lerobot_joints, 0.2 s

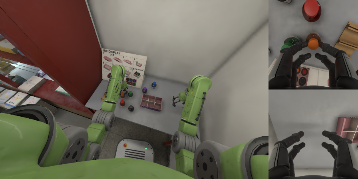R joints 14 -27 78 67 105 165 8, 434 -288 110, 0 0 -100, 13 99 0, 48, tips 18 -32 147, 18 32 147, -18 32 146, -18 -32 147. L joints -4 -7 61 57 123 144 44, 515 170 62, 0 1 -100, -13 99 1, 23, tips 19 19 147, 18 -20 147, -18 -13 145, -18 13 145. Torso joints 690. Base. Camera 104 9 725, 56 8 -82, 13 -99 0
{"right_j1.pos": 14.5, "right_j2.pos": -26.9, "right_j3.pos": 78.2, "right_j4.pos": 67.2, "right_j5.pos": 105.0, "right_j6.pos": 164.9, "right_j7.pos": 8.1, "right_grip.pos": 38, "right_thumb_x.pos": 18.4, "right_thumb_y.pos": -32.1, "right_thumb_z.pos": 146.7, "right_index_x.pos": 18.4, "right_index_y.pos": 32.1, "right_index_z.pos": 146.6, "right_middle_x.pos": -18.4, "right_middle_y.pos": 32.2, "right_middle_z.pos": 146.3, "right_ring_x.pos": -18.4, "right_ring_y.pos": -32.2, "right_ring_z.pos": 147.1, "left_j1.pos": -3.8, "left_j2.pos": -7.4, "left_j3.pos": 61.0, "left_j4.pos": 57.4, "left_j5.pos": 122.7, "left_j6.pos": 143.8, "left_j7.pos": 44.1, "left_grip.pos": 18, "left_thumb_x.pos": 18.6, "left_thumb_y.pos": 19.2, "left_thumb_z.pos": 146.6, "left_index_x.pos": 18.4, "left_index_y.pos": -19.8, "left_index_z.pos": 146.8, "left_middle_x.pos": -18.4, "left_middle_y.pos": -12.6, "left_middle_z.pos": 144.8, "left_ring_x.pos": -18.4, "left_ring_y.pos": 12.7, "left_ring_z.pos": 144.9, "t1.pos": 689.6, "forward.pos": 0.0, "left.pos": 0.0, "turn_left.pos": 0.0}

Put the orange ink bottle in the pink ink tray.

{"right_j1.pos": 14.4, "right_j2.pos": -27.0, "right_j3.pos": 78.2, "right_j4.pos": 67.2, "right_j5.pos": 105.0, "right_j6.pos": 164.9, "right_j7.pos": 8.1, "right_grip.pos": 38, "right_thumb_x.pos": 18.4, "right_thumb_y.pos": -32.1, "right_thumb_z.pos": 146.7, "right_index_x.pos": 18.4, "right_index_y.pos": 32.2, "right_index_z.pos": 146.6, "right_middle_x.pos": -18.4, "right_middle_y.pos": 33.1, "right_middle_z.pos": 146.9, "right_ring_x.pos": -18.4, "right_ring_y.pos": -31.9, "right_ring_z.pos": 147.0, "left_j1.pos": -3.8, "left_j2.pos": -7.4, "left_j3.pos": 61.0, "left_j4.pos": 57.5, "left_j5.pos": 122.8, "left_j6.pos": 143.8, "left_j7.pos": 44.1, "left_grip.pos": 6, "left_thumb_x.pos": 18.6, "left_thumb_y.pos": 6.0, "left_thumb_z.pos": 141.9, "left_index_x.pos": 18.4, "left_index_y.pos": -0.6, "left_index_z.pos": 139.9, "left_middle_x.pos": -18.4, "left_middle_y.pos": -2.0, "left_middle_z.pos": 140.2, "left_ring_x.pos": -18.4, "left_ring_y.pos": 1.3, "left_ring_z.pos": 140.2, "t1.pos": 689.6, "forward.pos": 0.0, "left.pos": -0.1, "turn_left.pos": 0.0}
